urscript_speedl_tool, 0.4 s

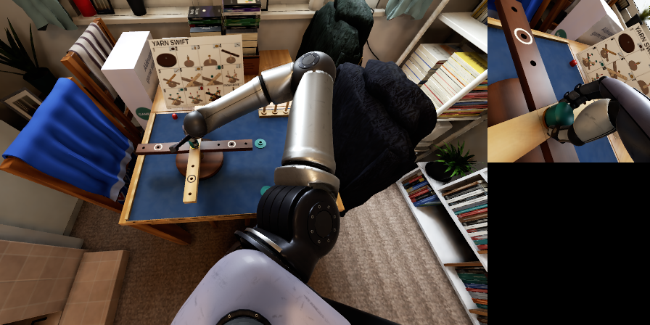R -187 530 404, 0 100 0, -53 0 85, 28, tips 12 17 105, 20 57 106, 5 57 106, -8 34 55. Base. Head -52 59. Camera 665, 0 86 51, 100 0 0

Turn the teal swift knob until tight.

speedl(in_tool([0.000, 0.001, -0.001, 0.00, 0.00, -0.14]), a=5)
rq_move(224)
set_thumb([0.007, 0.063, -0.025])
set_index([-0.004, -0.030, -0.013])
set_middle([-0.002, -0.027, -0.015])
set_ring([0.000, 0.001, -0.008])
set_base([0.000, 0.000, 0.000])
set_head([0.00, 0.00])
